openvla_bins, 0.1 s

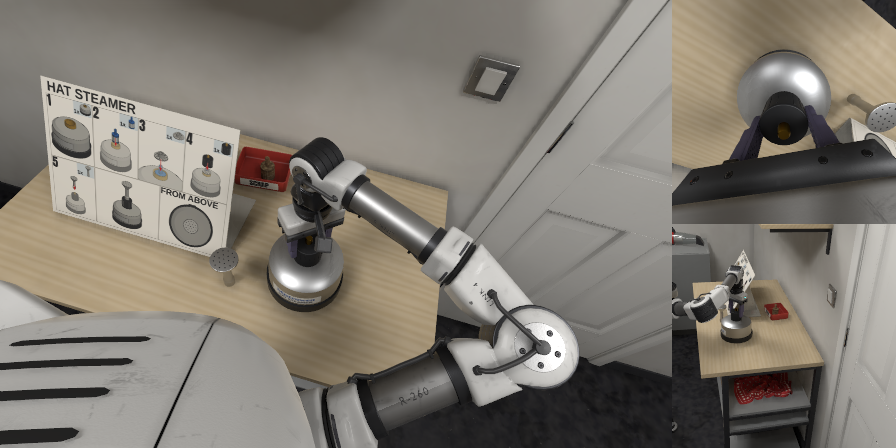R -55 42 718, -12 58 80, -89 30 -35, 57. Base. Camera 1548, 12 -58 -81

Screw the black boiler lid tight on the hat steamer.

128 128 128 123 151 161 97 128 128 128
